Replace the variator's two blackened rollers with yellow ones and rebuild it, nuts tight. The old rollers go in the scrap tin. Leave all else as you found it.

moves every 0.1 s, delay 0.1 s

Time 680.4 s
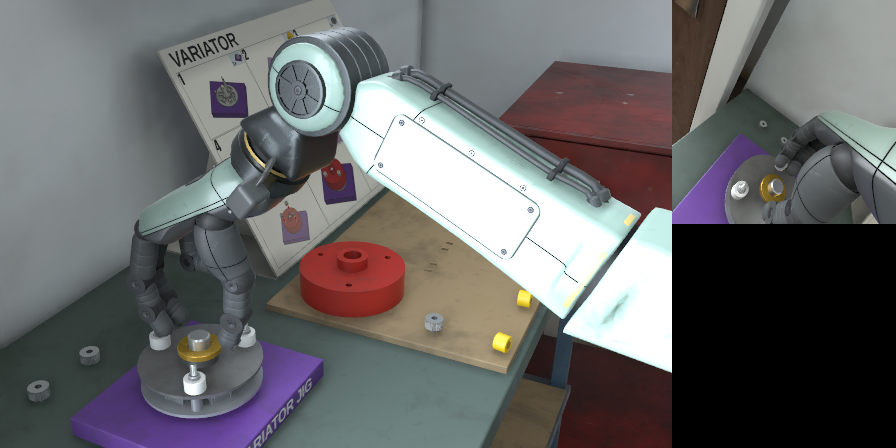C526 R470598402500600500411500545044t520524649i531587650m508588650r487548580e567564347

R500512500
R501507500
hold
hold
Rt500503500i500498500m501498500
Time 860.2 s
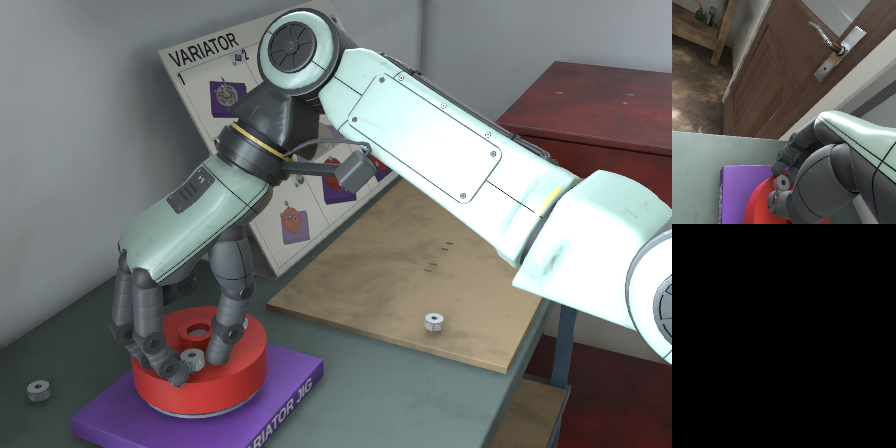C526 R470598391500600500415500448019t519537649i531574650m508575649r487549573e558560358

R499499500499469500500t500504500i500495500
R499498500499482500500t500501500i500499500m500501500
R500499500500499499500t500507498i499497499m499498499r500500498
R500499500500515499500t501514496i498494498m499495498r500500496
R500499499500529500500t501511496i499495498m499496498
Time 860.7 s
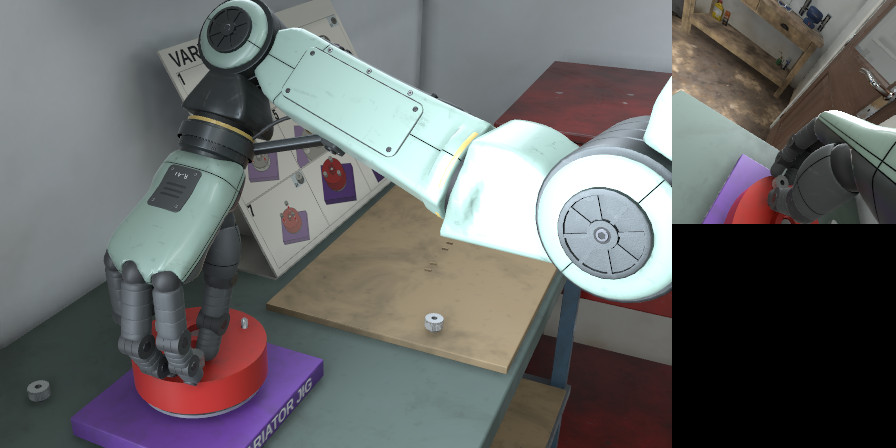C526 R470598391500600500445500416013t520540649i531571650m508573649r487548580e548553366

R500500499500539500500t501512496i499494498m500496498r500500496
R500499499500542500500t502513496i499493498r500500497
R500499499501541501500t502516495i498492497m500494498r500500497
R500499499501538501500t503517495i498491497r500500497
R500499499501536501500t503517494r500501497
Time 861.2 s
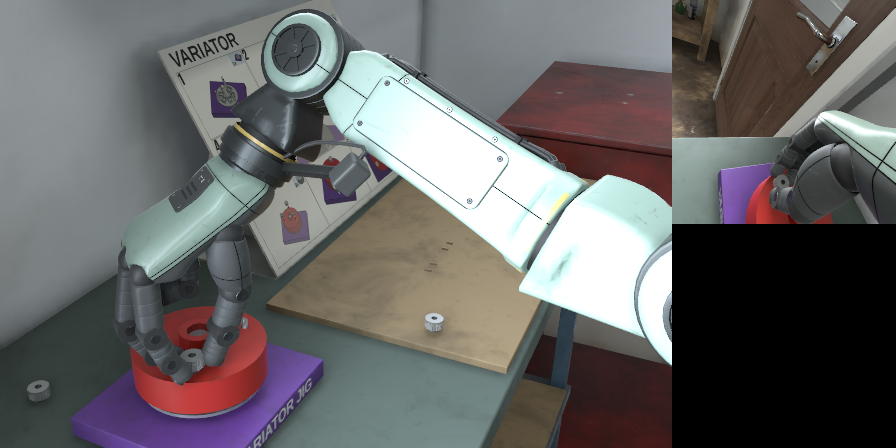C526 R470598391501600500404501470010t519542648i531570650m508572649r487548574e563562354

R499499499501535500500r500501497
R499499499501534500500r500501497
R499499499501532501500
R499499499501527501500t501509498i499496499m500497499r500500499
R499499499500520500500t500500501i500500501m500499500r500500502
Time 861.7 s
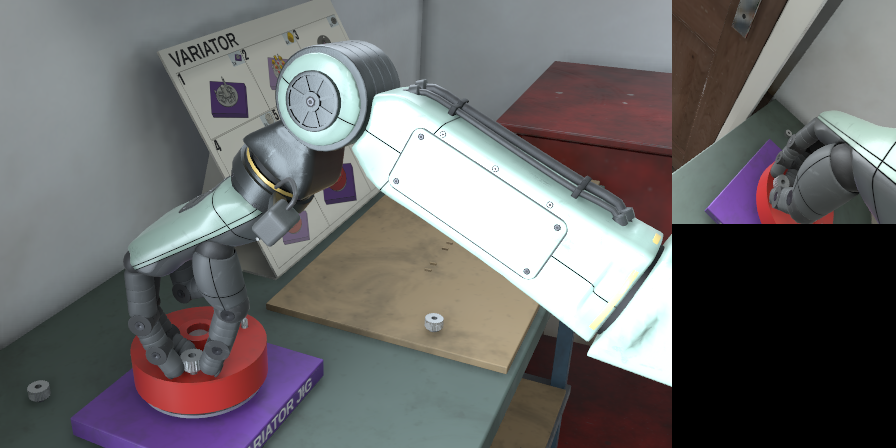C526 R470598391500600500407500535010t519542648i531570650m508571649r487550569e571566343

R499499499500508500500t500499500i500501500m500501500
R500500500501493499500
R500500500501481499500t501500499i500501499m500501499
R500500501500473500500t501499500i500502500m500501500
R500500501499469500500t500498500i500503500m500503500
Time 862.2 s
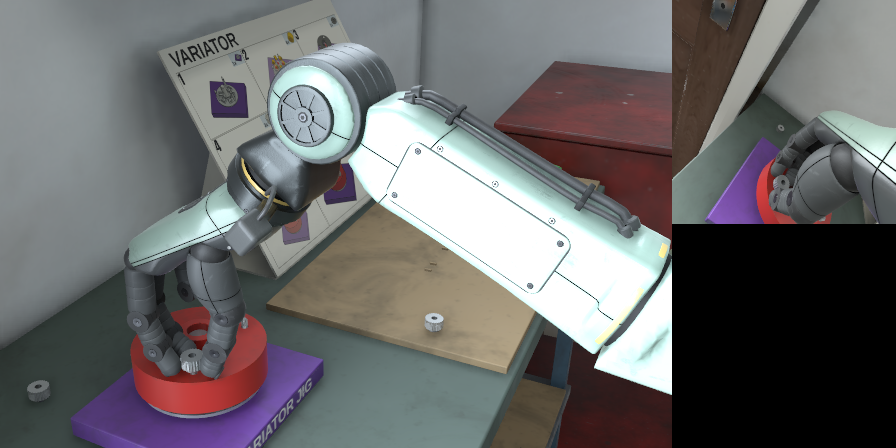C526 R470598390500600501408500539014t518540648i531572650m508573649r487550571e571566343

R500500501499467500500t500498500m500503500
R500500501500465500500m500502500
R500500501500464500500t500499500i500501500r500499503
R500500501499463500500i500501500r500499506
R500500501499461499500t501501500i500498500m500500501r500499508
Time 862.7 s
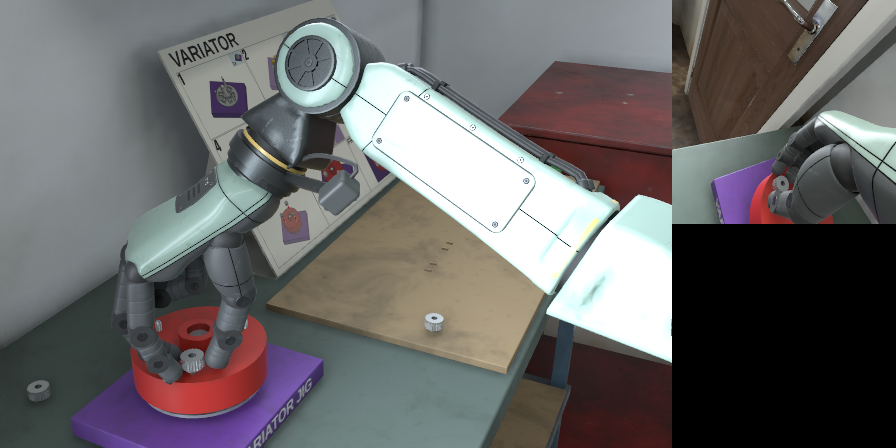C526 R470598391500600501403500476019t519537648i531575650m508576649r487549572e564563352

R500500501500458499500t501505500i500495500m500496501
R500500501499458499500
R500499501499468499500i500494500m500495500
R499499500499482499500t500498500i500499500m500494500
R500499500500499499500t500501499i499498499m500499499
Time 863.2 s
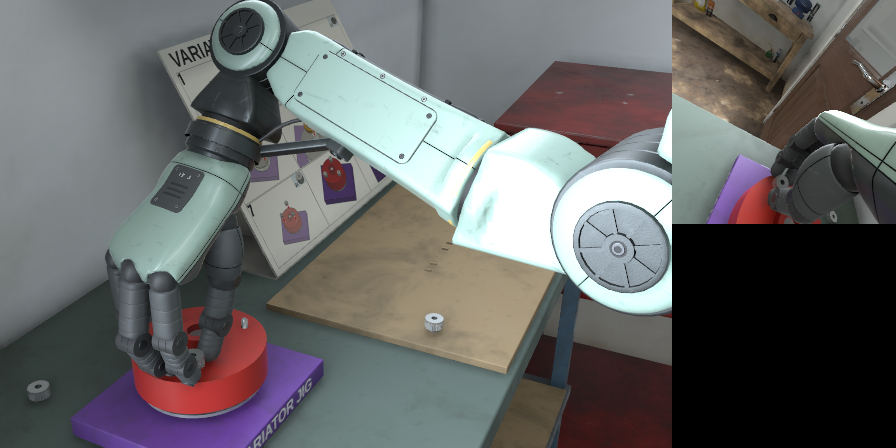C526 R470598391500600500444500417013t520540649i531572651m508572650r487548580e549554366

R501500500500515500500t500509497i499495498m500498498r500500499
R501500500500530500500t501516495i498492497m500496497r500500496
R501500499500539500500t502516496m500494498
R501500499500541500500t503516495i498491497m500493497r500500496
R500499498500541500500t504518494i498489496m500491496r500500497
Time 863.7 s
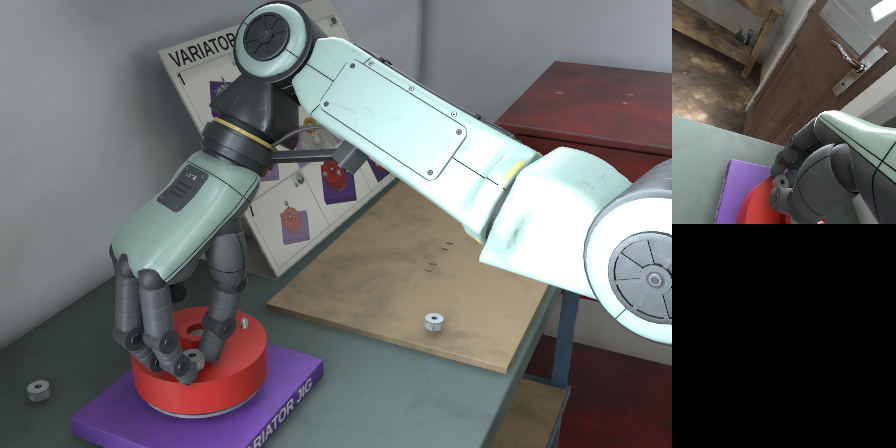C526 R470598391501600500419500442010t518541648i531571650m508571650r487548577e556559360

R500500498501539501500r500500497
R500500499501536501500r500500497
R500499499501535500500i498491497r500501497
R499499498501533500500
R499500498501532500500r500501497
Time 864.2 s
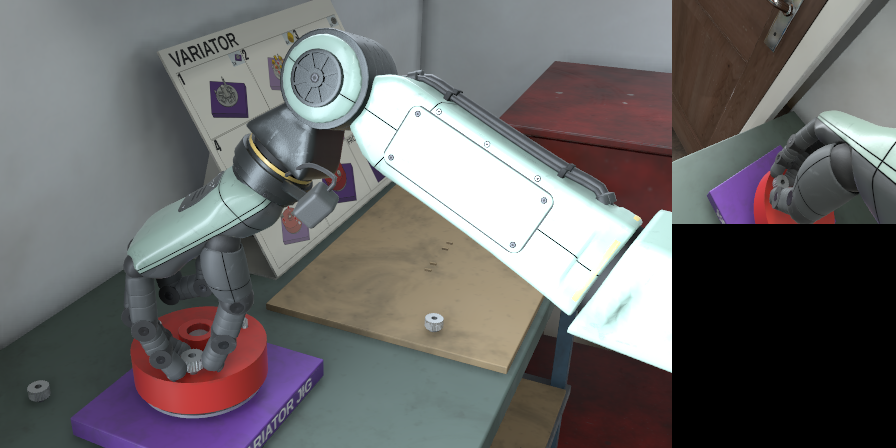C526 R470598391500600499401500512010t518542648i531570650m508571649r487549572e569565346

R500499499500527500500t502509497i499495498m499496498r500500499
R499499499501520500500t501500500i501500500m500499500r500499501
R499499499501508500500t500499500i500501500m500501500
R500499499500493500500
R500500500500480500500t501500500i499501500m500501500
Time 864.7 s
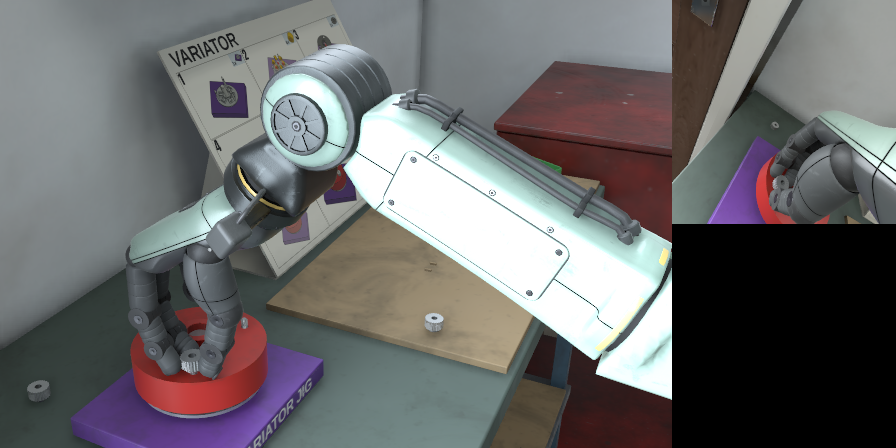C526 R470598391500600500414500551012t518540648i532571650m508572650r487549571e571566342

R500500500500473500500t500499500i500501500
R500500500500469500500t500497500i500503500m500503500
R500501501500467500500m500503499
R501500501500466500500
R501500501499465499500i500502500m500501500r500500503
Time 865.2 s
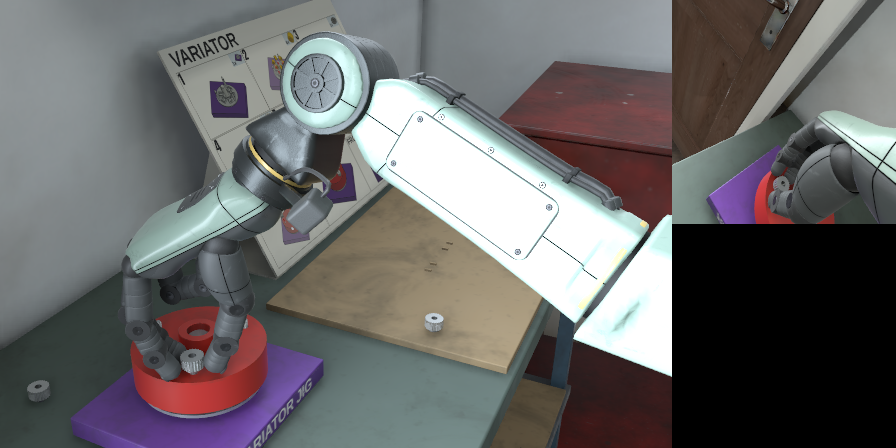C526 R470598391500600501400500503018t518537648i531574650m508575650r487549571e568565347

R500500501499462499500t501500500r500500505
R499500502499460500500t501502501i500498500r500500508
R499500502499458500500t501504500i500495500m500496500
R500500501500459499500t501505500i500494500m500495500
R500499500500469499500t500506500i499494500m500495500
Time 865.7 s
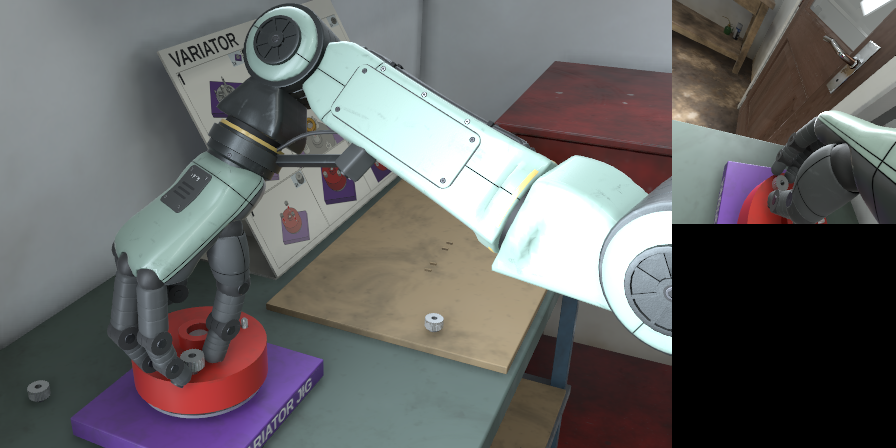C526 R470598391499600500425499434017t519538649i531573650m508576650r487548579e555558361

R500499500499481499500t501500500i499499500m500495500
R500499500500491499500t500501499i499497499m500499500
Rt500508497i499494498m500497498r500500499
Rt500515495i499491497m500495497r500500496
hold
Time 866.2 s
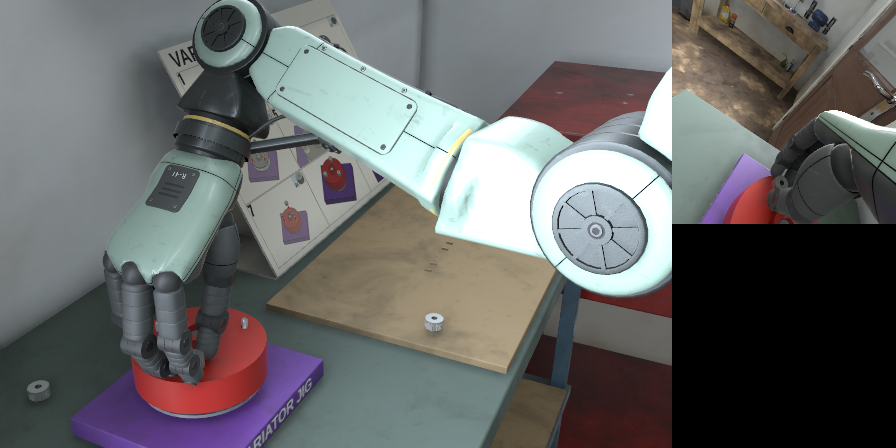C526 R470598391500600500450500413012t520540649i531571651m508571650r487548580e547552367

Rr500500496
Rm499495498r500500497
Rr500500497
Rr500500497
Rr500501497
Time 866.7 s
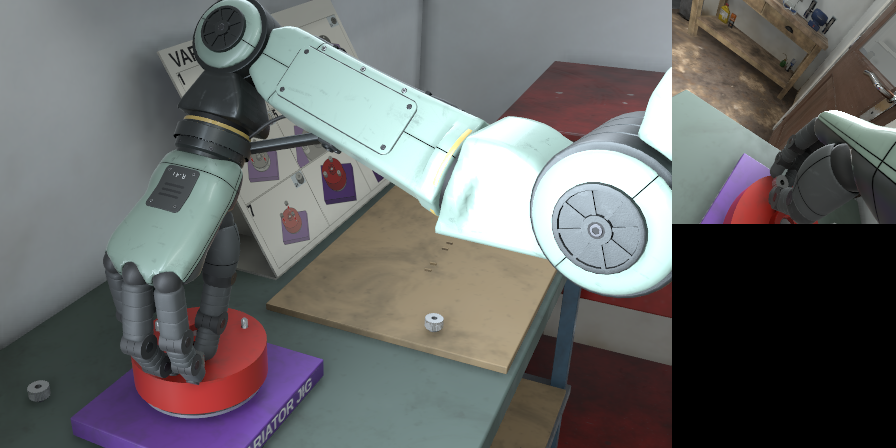C526 R470598391500600500450500413010t519541648i531570650m508571649r487549574e547552367

hold
Rr500501497
hold
R500499500500504500500r500501497
R500499500500512500500
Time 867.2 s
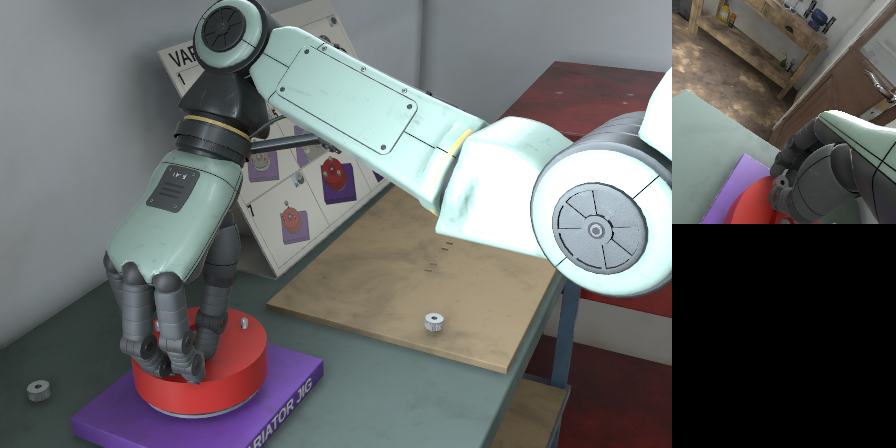C526 R470598391500600500450500413010t519541648i531570650m508571649r487550570e547552367

R500499499500524500500
R501499499500535500500t502513497r500501499
R501499499500541501500t502514496
R500499499500541501500t503515495i498491497m500494497
R500499498500539500500t503518494i498490496m500492496
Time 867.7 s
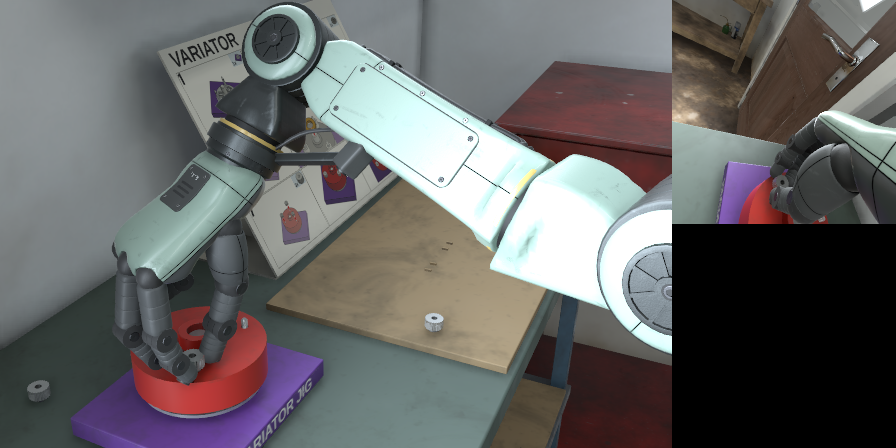C526 R470598391500600500414500449010t518541648i531570650m508571649r487551567e558560358

R500499498501537500500
R500499498501536500500
R500499498501534501500t504518494
R500499498501532501500
R500499498501530500500t503514496i498493498m500494498
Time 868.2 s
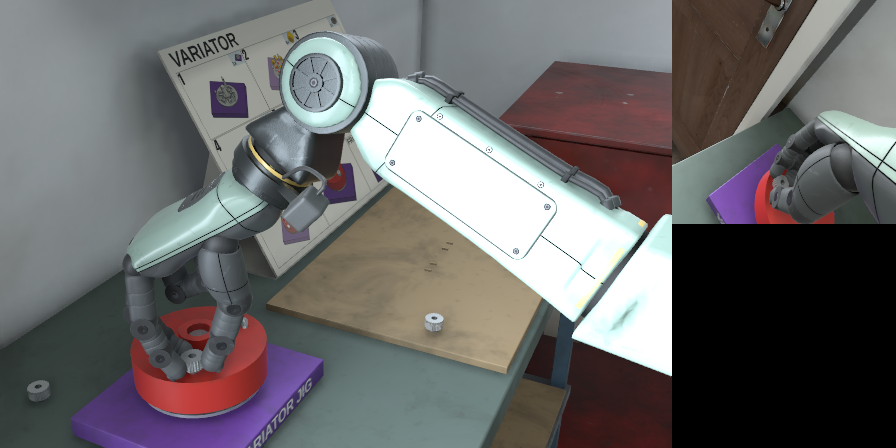C526 R470598391500600500402500518009t518542648i532569650m508571649r487551567e570565345

R500499499500524500500t501505499i499498499m500498499
R499499499500515500500t500499500i500500499m500500499
R500499499501501499500i500500499m500500499
R500499499501486499500t500499500i500501500m500501500
R500500500500476500500
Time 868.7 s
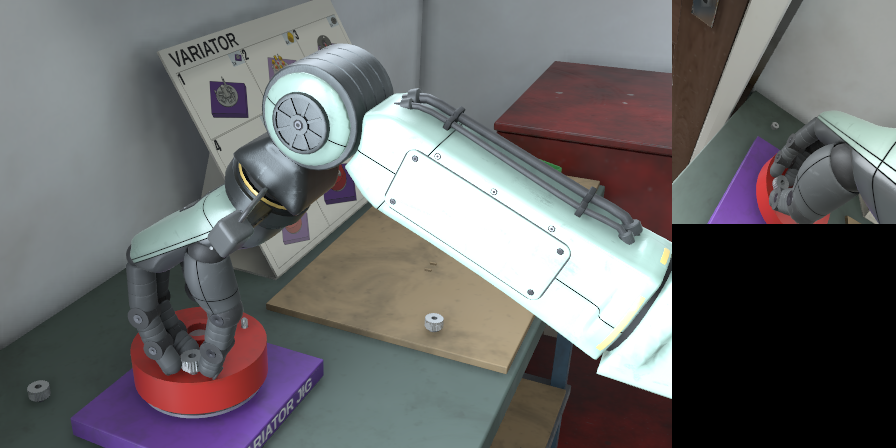C526 R470598390500600500413500550012t518540648i532571649m508573649r487551567e572566342

R500500500500471500500t500497500i500503500m500502500
R500500500500468500500t500496500i500503500m500503500
R501500501499466500500m500503499
R501500502499465500500t500499499
R500500502499464499500t501500500i500502500m500500501r500498505
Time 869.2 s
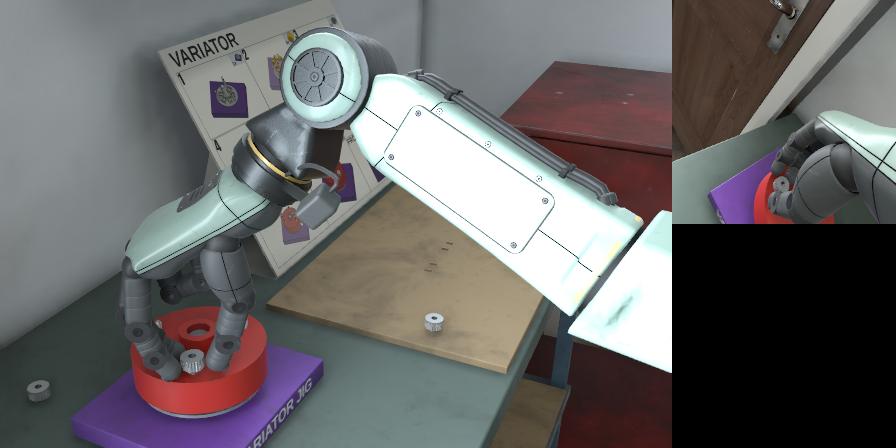C526 R470597390500600501400500496019t518536649i532574650m508576649r487551567e567564348

R500500501500462499500i499502500m500500501r500499506
R500500501500459500500t501503501i499497500m500499501r500498512
R499500501499457499500t501504500m500495500
R499500501499463499500t501505500i500496500r500499506
R500500500499475499500t500505500i500495500m500495500
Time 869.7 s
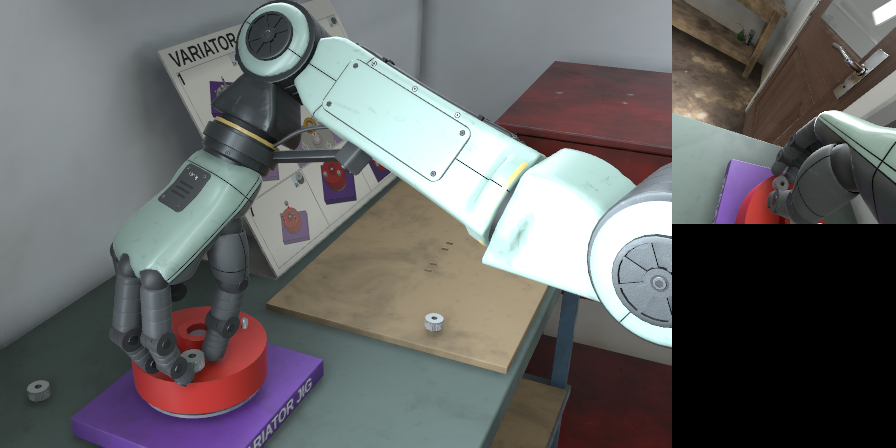C526 R470597391499600501430500428017t519538649i531573650m508575650r487549578e553557363

R501500500499491499500t500499500i499500500m500495500
R501500499500507499500t500503499i499499499m500498499
R501500499500523499500t501511496i499496498m500496497r500500497
R501500500500536500500t502519494i499492497m500493496r500500496
R501500499500541500500t503519494i499492498m499492496
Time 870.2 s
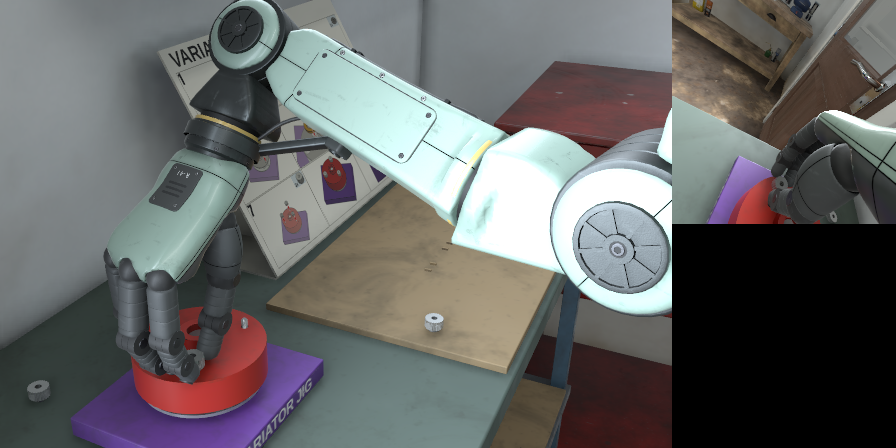C526 R470597391500600500434500425012t519540649i530571649m508571650r487549579e551555364

R501500498500542500500r500500497
R500500498501540500500m499491496r500500497
R500500498501538501500r500500497
R500500498501537501500r500500497
R500499499500535500500m500492497r500501497
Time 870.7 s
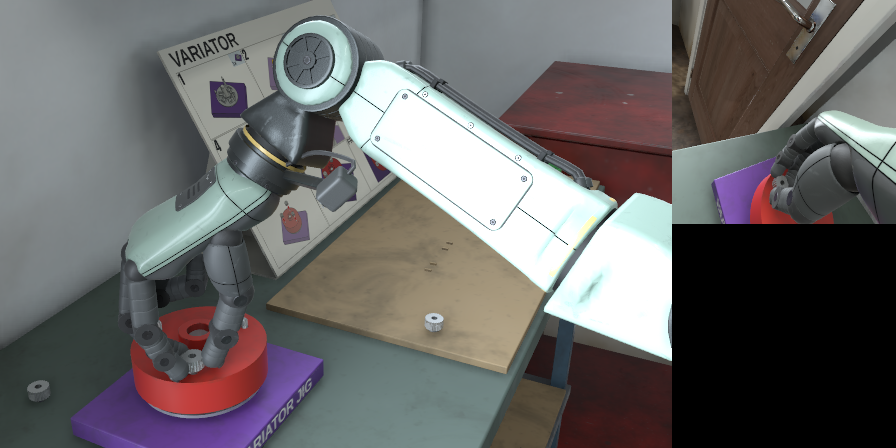C526 R470598391500600500400500491010t518542648i531570650m507570649r487549574e566564350

R500499499500532500500
R500500498501531500500t503513496i499494498m500494498r500500498
R500500498501525500500t501504499i500498499m500498499r500499500
R500499499501516500500t500499500i500501500m500500499r500499502
R500500499501501500500m500500499
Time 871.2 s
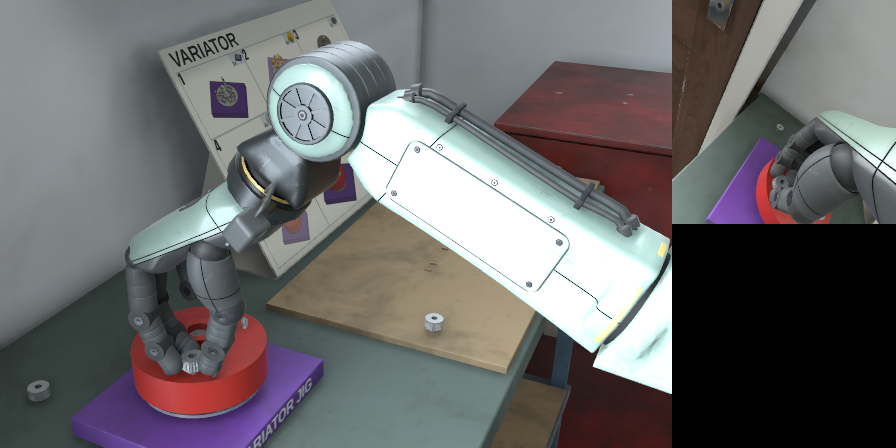C526 R470597390500600500412500547010t518542648i531571650m508571650r487549570e571566342

R500500499500486500500t500499500i499501500m500500499r500500501
R500500500500476500500t500499500i500501500m500501500
R500500501500471500500t500497500i500503500m500502500
R500500500499468500500t500497500m500503500
R500500500499466500500
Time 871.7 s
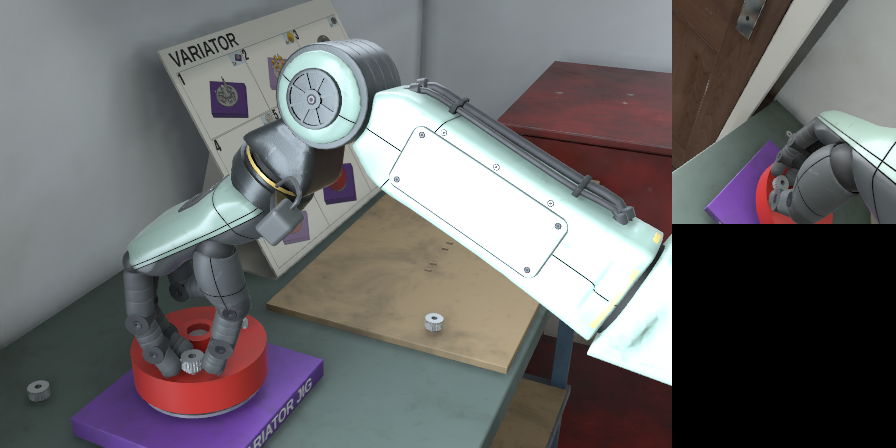C526 R470597391500600501402500522015t518539648i531573650m507574649r487549572e570566345

R500499502500465500500m500501500
R500500502500464500500t501500500r500500503
R500500501499462500500t501500500i500501500r500500505
R500500501499459499500t501503500i500497500m501498500r500500507
R499499502500457499500t501504500i500495500m501496500
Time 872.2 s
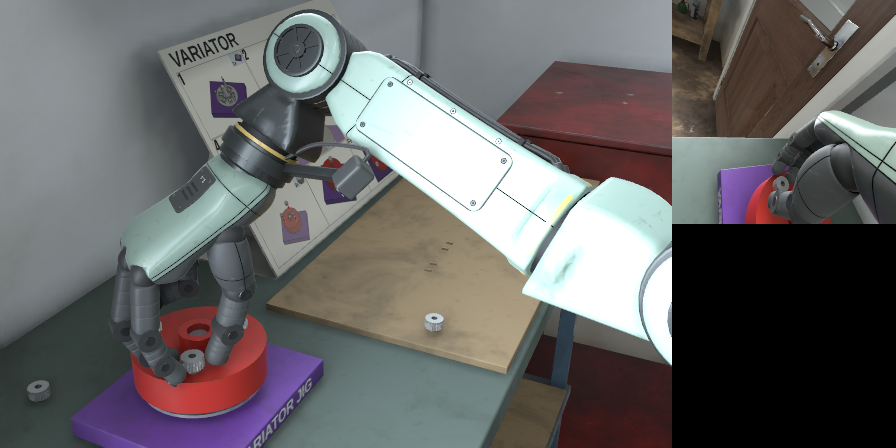C526 R470598391499600501411500455019t519537648i531575650m507576649r487548575e560561356

R499499501499463499500
R500499500499475499500t500499500i500495500m500496500
R500500500500491499500i499500500m500496500
R501500500500508499500t500504499i499497499m500499500
R501500500500523500500t501512497i499495498m499497498r500500497
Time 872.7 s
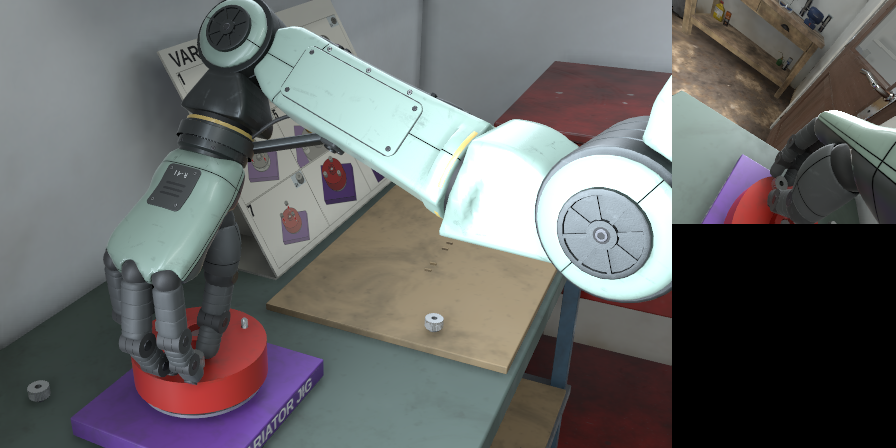C526 R470597391500600500447500415014t520538649i531571650m508571650r487549579e548553366

R501500500500535500500t502518495i499491497m499494496
R501500499500541500500t502518495i498491497m499492496r500500496
R501500498500542500500i498491497r500500497
R500500498500540500500t503516495i498490497m500492497r500500497
R500500498501537500500t504516495r500500497
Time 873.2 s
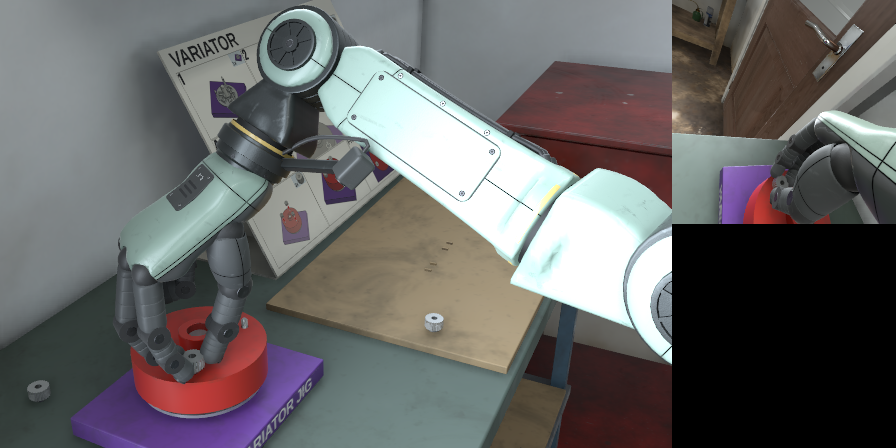C526 R470597391501600499407500463010t518542648i531570650m507571649r487549575e561561355

R500500498501536500500r500500497
R500500499501534501500r500501497
R500500499501532501500r500501497
R500500498501531500500t503512496i498493497m500494497r500500498
R500500499500524500500t501504499i499498499m500498499r500499501
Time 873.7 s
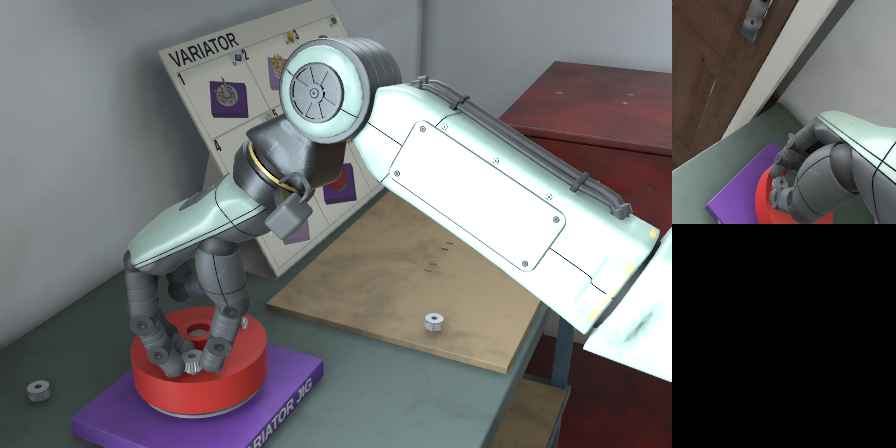C526 R470597391500600500404500529009t518542648i531569650m508571649r487549571e571566344

R500500499500515500500t500499500i500501500m500501500
R500500499501501499500
R500500499501486499500t500499500i500501500
R500500500500476500500m500501500
R500500501500471500500t500497500i500503500m500503500
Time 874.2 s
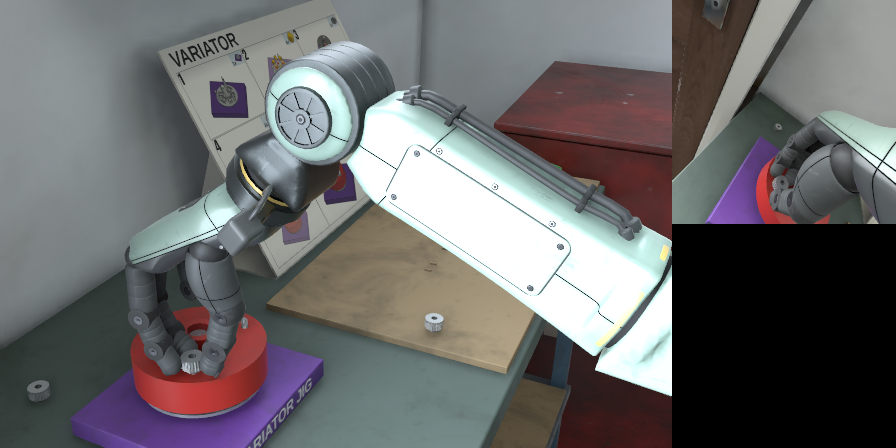C526 R470597390500600500410500543013t517540648i531571650m508573650r487548571e571566342

R500500501500468500500t500496500i500503500m500503500
R500500500499466500500
R500500501499465500500t501499500i500503500r500500503
R500500502499464500500t502500500r500500506
R500500502499462499500i499501500r500500506
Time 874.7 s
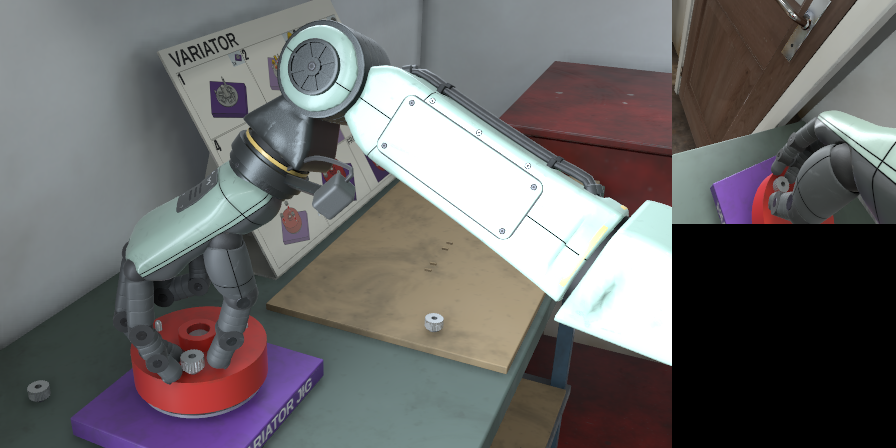C526 R470597390500600501402500482020t517536648i531575650m508576650r487548572e565564351

R500500501500459499500t501503501i499495500m500497500r500500506
R499499501500457500500t501504501m500495500r500500503
R499499501499463499500t500504500i500494500
R500499501499475499500t500506500i500494500m500495500
R500500500500487499500t500501499i500499499m500495500
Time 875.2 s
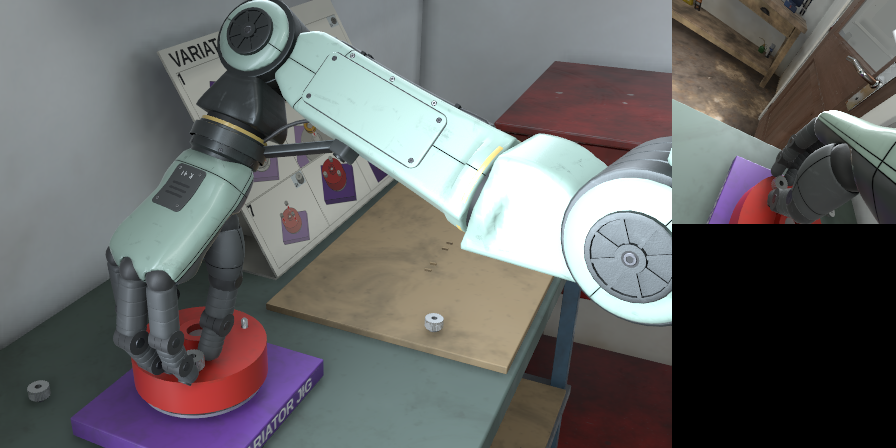C526 R470597391499600500440500420014t520539649i531572650m508572650r487548580e550554365

R500500499500495499500t500505498i499496498m500499499
Rt501512496i499494497m500497497r500500497
R501500500t501516495i499493498m500496497r500500496
Rt501515496
R500499500500505500500r500500496
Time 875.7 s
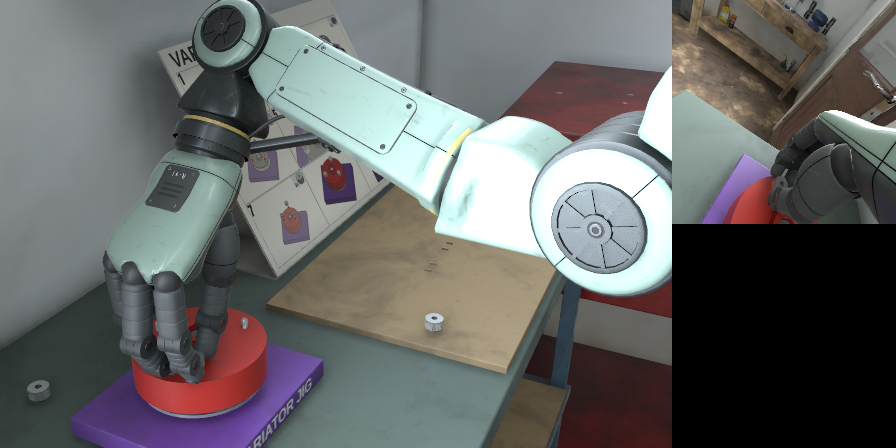C526 R470598391500600500450500413011t520541648i531570650m508570649r487548577e547552367

R500499499500512500500t501513496i498493498
R501500499500523500500r500500497
R501500499500535500500t502514496m500495498r500501497
R501499499500541500500t502516495i499492497m500493497r500501497
R501500499501542500500t503518495i498490497r500501497
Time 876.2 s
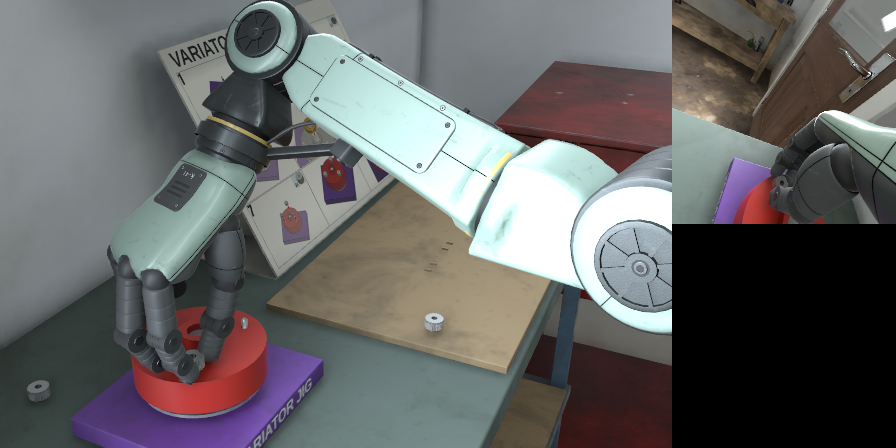C526 R470598391501600500424500435010t519541648i531570650m508571649r487549572e555558361

R500500499501540501500t503518494m499492496r500501497
R500500498501538501500
R500500498500536500500r500501498
R500500499500534500500
R500500499501533500500
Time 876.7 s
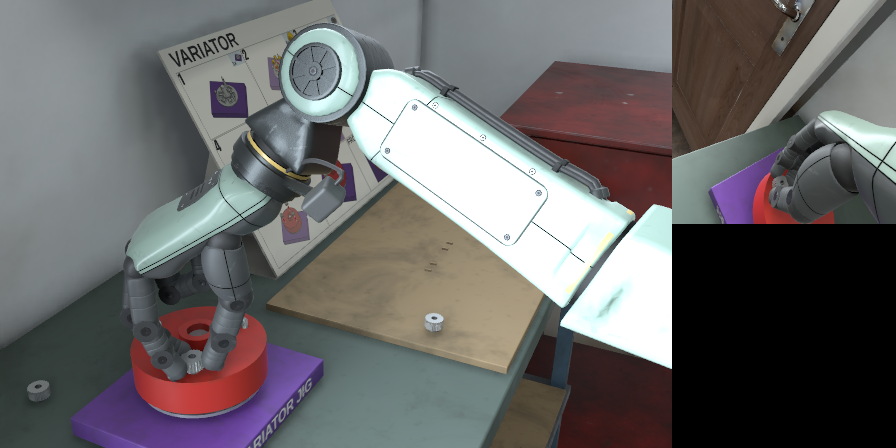C526 R470598391500600499400500505010t519542648i531570650m507571649r487550568e568565348

R500499499501531500500t502513496i499492497m500494498r500501500
R500499499501524500500t501505499i500497499m500498499r500501500
R500500499501515500500t500499500i500501500m500500499r500500501
R500500499501500500500m500501500r500499500
R500500499500486500500t500499500i499501500
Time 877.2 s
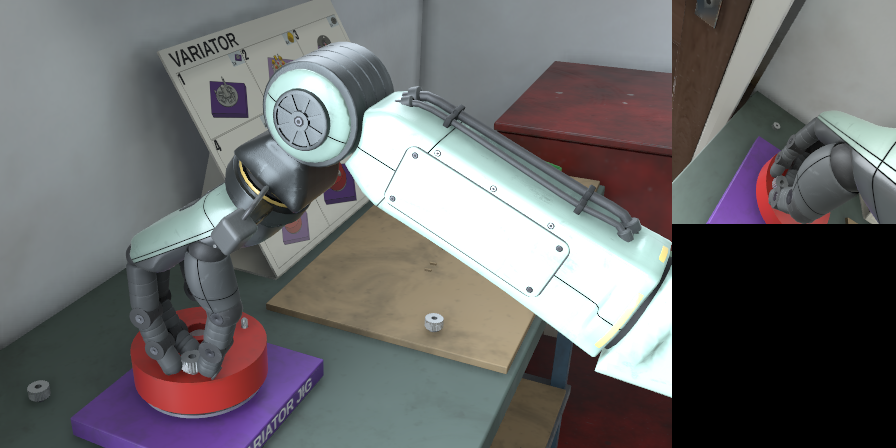C526 R470597391500600500414500552011t519541649i531571650m507572649r487551568e571566342

R500500500500476500500t500499500i499501500m500501500
R500500501500471500500t500497500i500503500m500502500
R500500501500469500500t500496500i500504500m500504500
R500500501500467500500t500497500i500503500
R500499501500465500500i500502500m500502500r500499505
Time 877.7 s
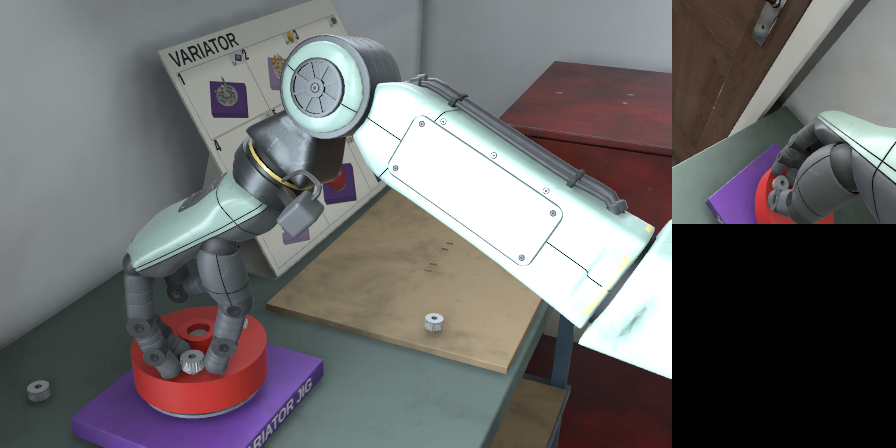C526 R470598390500600500400500510018t519538649i531575651m507575649r487550568e569565346

R500500501499463499500m501500500r500498507
R500500502499461499500i500500499r500498509
R500500502499459500500t501504500i500494499m501497500r500499508
R500500501499458500500t501505500m500496500
R499499500500463499500m500496500
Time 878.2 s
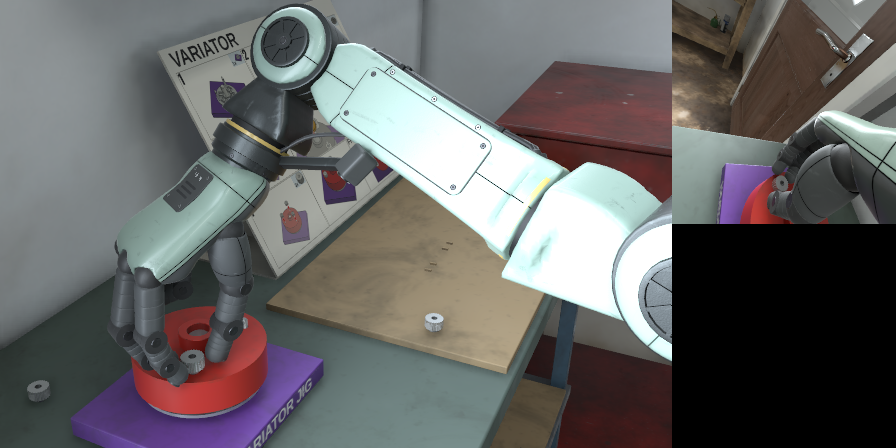C526 R470598391499600501419500441020t519537649i530575650m508576650r487548577e557559360

R499499500500475499500t500505500i500498500m500496500
R500499500499491499500t499500500i500501500m500495500
R501499500499507499500m500499500
R501500500500523499500t500508498i499496499m500498499r500500499
R501501499501535499500t501515495i499493498m500495497r500500496
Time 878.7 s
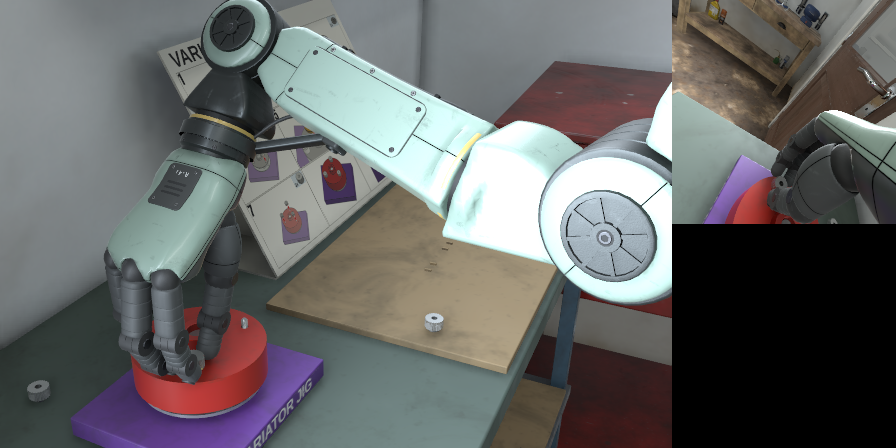C526 R470597391500600500443499418014t520539649i531573650m508571650r487548580e549554366

R501500499500541500500t502513496
R501500499500542501500t503513496i499494498m499494497r500500496
R500500498501540500500t503516495i499492497m499492496r500500497
R500500498501538500500t503517494m499491496r500500497
R500500498500537501500t504518494i498491497r500500497
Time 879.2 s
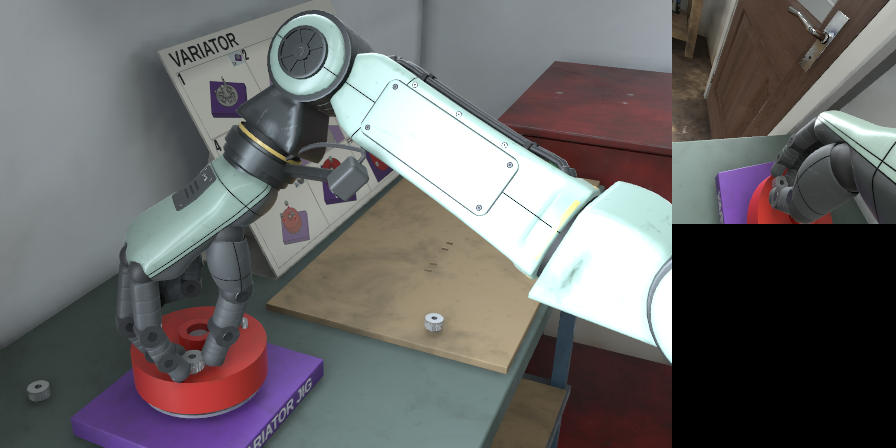C526 R470597391501600500403501477010t519542648i531571650m508571649r487548575e564563352

R500499499500535501500r500501497
R500499499501533500500r500501497
R499500498501530500500t503514496i499493498m500494498r500500498
R500500499501524500500t500505499i500497499m500498499r500499501
R500499499501516500500t499500500i501500500m500501500
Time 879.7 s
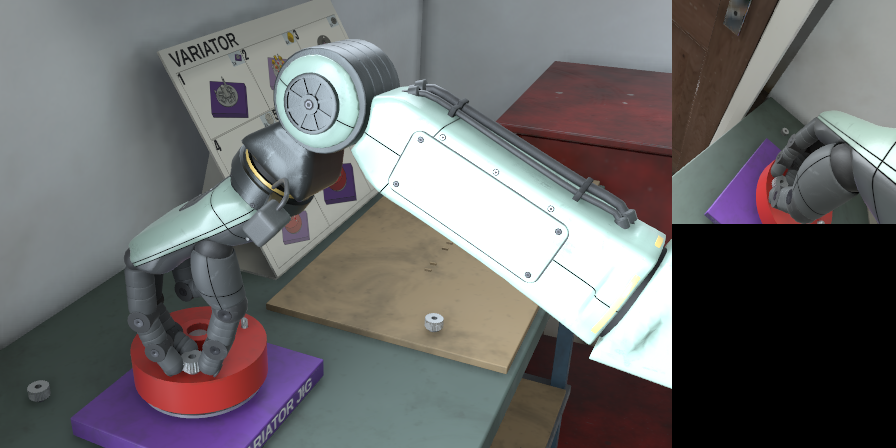C526 R470598391500600499408500540010t519542648i530571650m507571649r487549570e571566343

R500500499501501500500t500499500i500501500
R500500499500486500500m500501500r500500501
R500500500500476500500t501499500i499501500
R500500501500471500500t501497500i500503500m500503500
R500500501500468500500
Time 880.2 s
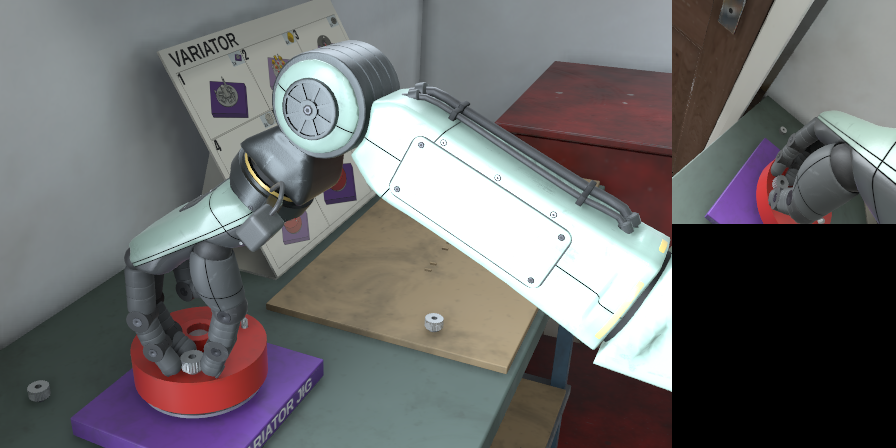C526 R470597390500600500406500533014t519540649i531573650m507573650r487548572e571566343

R500500501499467500500m500502499
R500499501499466500500t500499500i500501500r500500503
R500500501500463499500t500499500m501500500r500500505
R500500502500461499500r500500506
R500500501499459500500t500504500i500496500m501499501r500500505
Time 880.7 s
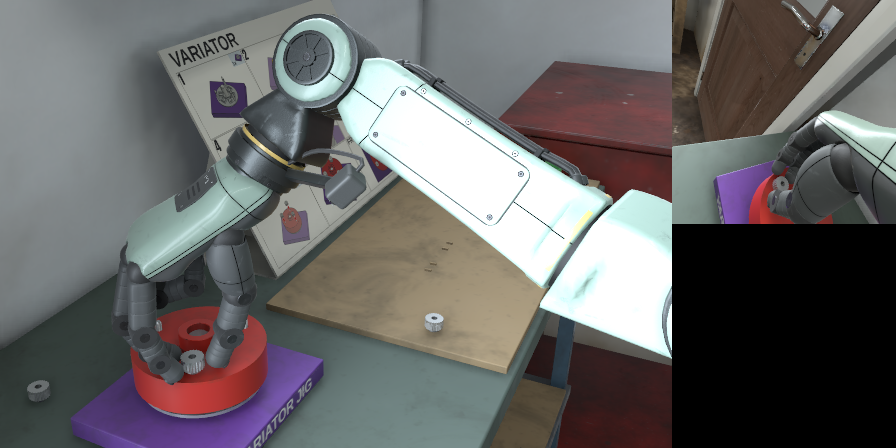C526 R470598391500600501405500469019t519537649i531575650m508576649r487548575e563562353

R499500501499458499500t500505500i500495500m500496500
R499499501499463499500i500495500m500496500
R500499500499475499500t500499500i500495500m500495500
R500499500500491499500i499500500m500495501
R500500500500507499500t500508498i499496499m500498499r500500499
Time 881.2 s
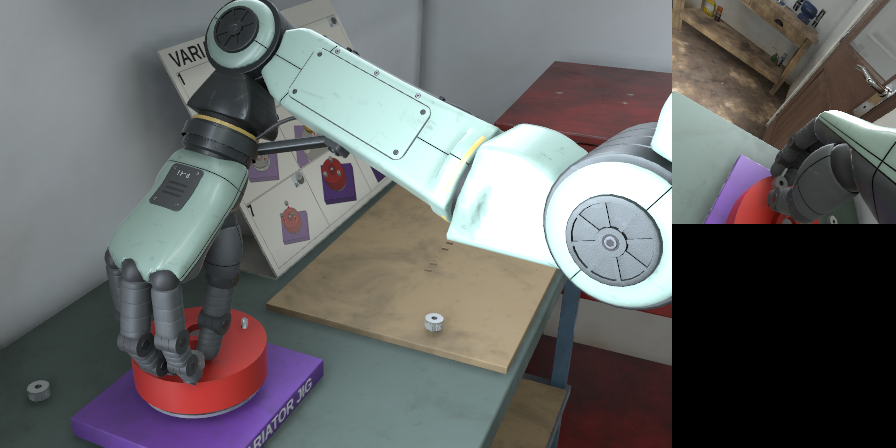C526 R470598391499600500446500416013t520539649i531571650m508572650r487548580e548553366

R501500500500523500500t501516495i498494497m499496497r500500497
R502500500500536500500t502522493i498490496m499494495r500500496
R501500499500541500500
R500500498500541500500m500492497r500500496
R500499498500540500500t504518495m500492497
